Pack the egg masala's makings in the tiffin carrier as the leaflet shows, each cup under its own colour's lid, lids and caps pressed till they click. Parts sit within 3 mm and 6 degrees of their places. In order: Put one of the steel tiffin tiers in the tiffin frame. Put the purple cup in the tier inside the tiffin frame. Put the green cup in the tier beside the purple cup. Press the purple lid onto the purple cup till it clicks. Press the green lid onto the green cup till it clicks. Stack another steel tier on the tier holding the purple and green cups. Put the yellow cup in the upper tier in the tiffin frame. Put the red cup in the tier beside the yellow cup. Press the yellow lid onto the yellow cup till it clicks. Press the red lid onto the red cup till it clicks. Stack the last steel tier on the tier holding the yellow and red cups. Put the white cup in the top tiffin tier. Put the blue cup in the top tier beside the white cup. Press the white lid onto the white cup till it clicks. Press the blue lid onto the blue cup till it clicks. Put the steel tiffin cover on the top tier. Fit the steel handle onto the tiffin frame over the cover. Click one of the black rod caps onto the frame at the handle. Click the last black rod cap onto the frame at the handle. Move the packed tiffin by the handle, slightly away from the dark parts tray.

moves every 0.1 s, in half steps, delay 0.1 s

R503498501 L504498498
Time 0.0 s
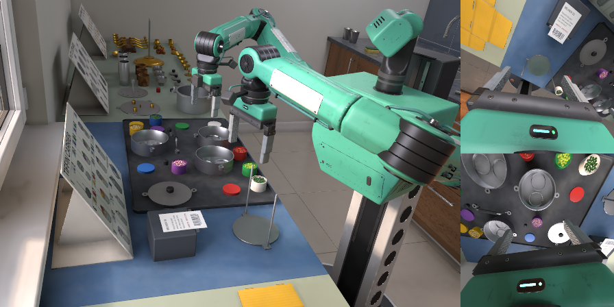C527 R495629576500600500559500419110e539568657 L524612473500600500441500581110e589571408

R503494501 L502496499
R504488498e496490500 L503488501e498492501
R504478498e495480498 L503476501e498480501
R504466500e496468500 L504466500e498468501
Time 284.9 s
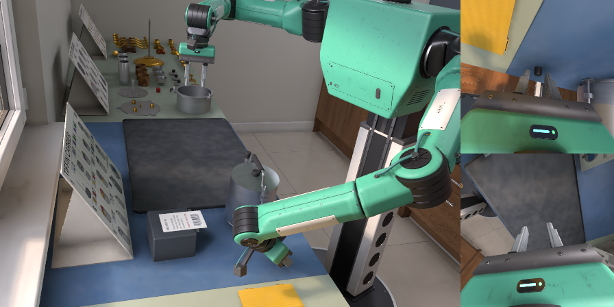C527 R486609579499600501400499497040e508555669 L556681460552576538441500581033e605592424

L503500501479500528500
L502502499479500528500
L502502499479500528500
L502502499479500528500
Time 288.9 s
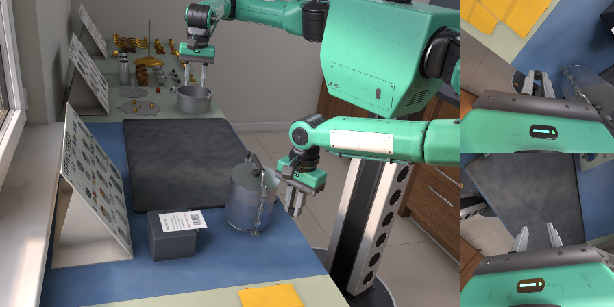C527 R486609579499600501400499497040e508555669 L556643460500600500424500565016e626562405

L496452510502462499500
L492454516503462501500
L490456522503462501500
L486462528504462500500
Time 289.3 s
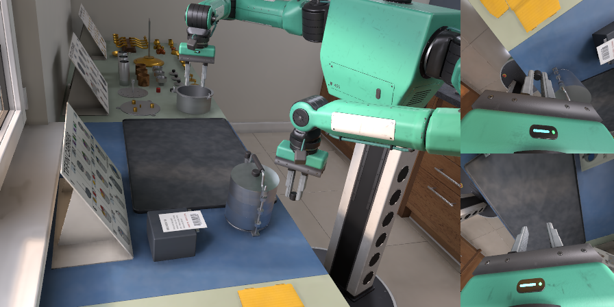C527 R486609579499600501400499497040e508555669 L554633463500600501409499541016e625559405

L482472534504462500500
L478484540504462500500
L477492542504462500500e458502518
L477498542504462500500e461504516
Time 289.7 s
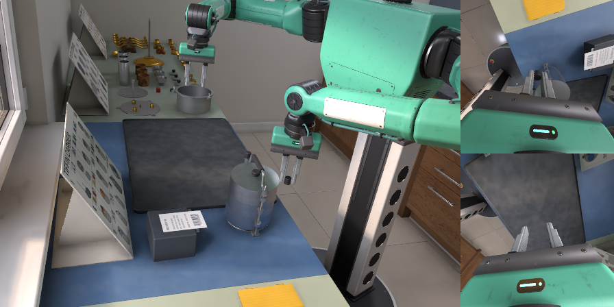C527 R486609579499600501400499497040e508555669 L550627470499600504401499514016e620558407

L476502541504462500500
L476508541504462500500
L480514539504466500500
L486522530504474500500
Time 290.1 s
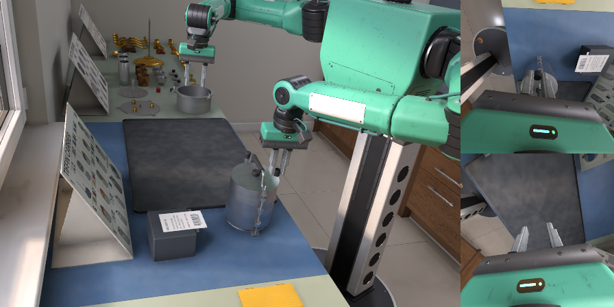C527 R486609579499600501400499497040e508555669 L544628479498600506401499485016e611560411

L493526518504484500500
L499518507
hold
hold
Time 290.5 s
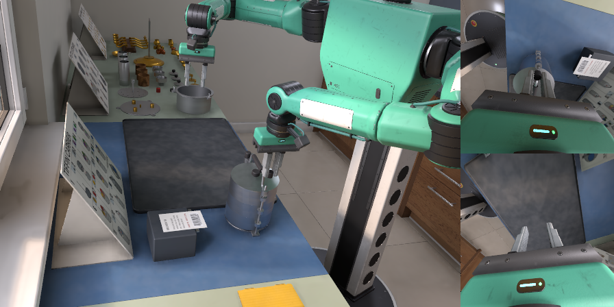C527 R486609579499600501400499497040e508555669 L541632483497600509404500472016e608564413

hold
L500510500
L498520501
L499526503
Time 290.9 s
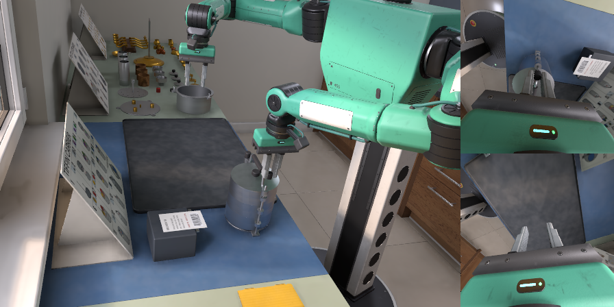C527 R486609579499600501400499497040e508555669 L541634483497600509404500472016e608564413

L502524504
L501518502
L503512501
L503506501
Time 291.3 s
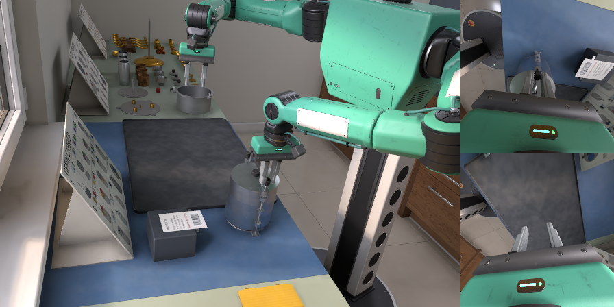C527 R486609579499600501400499497040e508555669 L540639484497600509404500472016e607567414

hold
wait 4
L503500497
hold
hold
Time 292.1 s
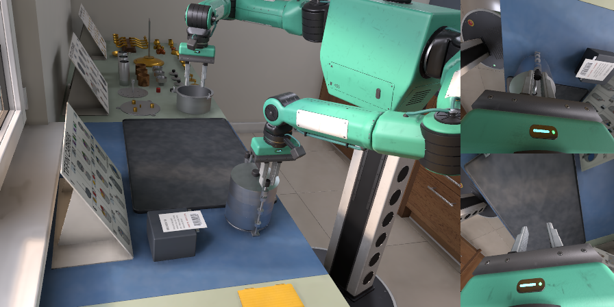C527 R486609579499600501400499497040e508555669 L541639484497600509404500472016e607568414

L503498501
hold
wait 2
L503500501
L503502501
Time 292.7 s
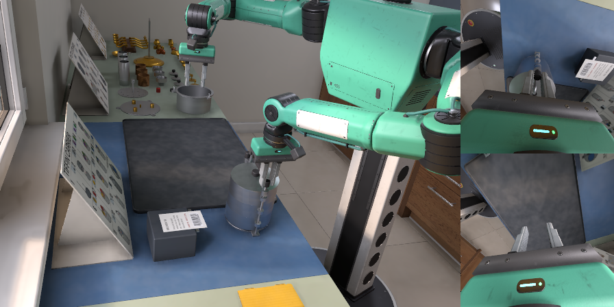C527 R486609579499600501400499497040e508555669 L540640484497600509404500472016e607568414

L503506501
L503506501
L503506501
L503506501
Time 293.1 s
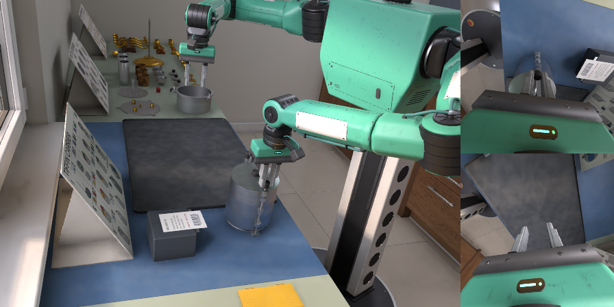C527 R486609579499600501400499497040e508555669 L540641484497600509404500472016e607569415

L503506501
L502506499
L502504499
hold
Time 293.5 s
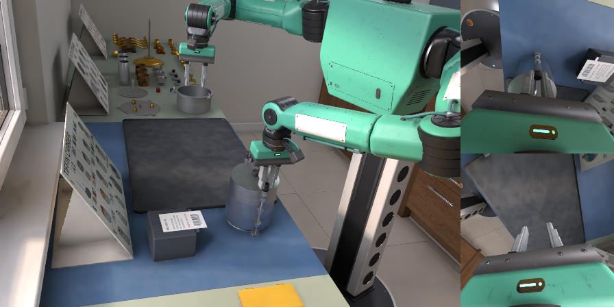C527 R486609579499600501400499497040e508555669 L540642484497600509404500472016e607570415

hold
L504506500
L503512501
L503516501
L503518501
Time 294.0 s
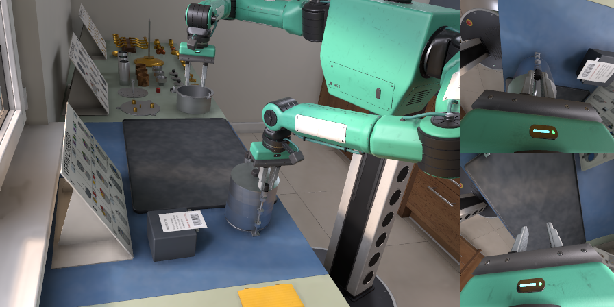C527 R486609579499600501400499497040e508555669 L540643484497600509404500472016e607570415

L503520501
L503518501
L504512500
L504504498
hold
